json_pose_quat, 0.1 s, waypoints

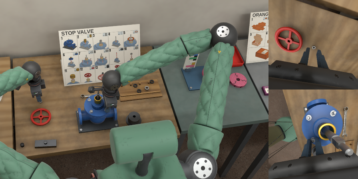R 540 -14 926, 0 7 -100, 100 -3 0, 14. L 747 281 832, 0 -7 -100, 100 -6 0, 25. Base. Camera -459 309 2437, 56 -25 -79, -29 -95 10
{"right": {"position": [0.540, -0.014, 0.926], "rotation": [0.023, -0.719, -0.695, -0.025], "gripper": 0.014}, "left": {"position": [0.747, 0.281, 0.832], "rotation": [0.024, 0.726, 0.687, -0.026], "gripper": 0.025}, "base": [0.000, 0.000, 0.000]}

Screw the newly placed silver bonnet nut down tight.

{"right": {"position": [0.538, -0.013, 0.926], "rotation": [0.017, -0.859, -0.511, -0.029], "gripper": 0.008}, "left": {"rotation": [0.028, 0.726, 0.686, -0.027]}}
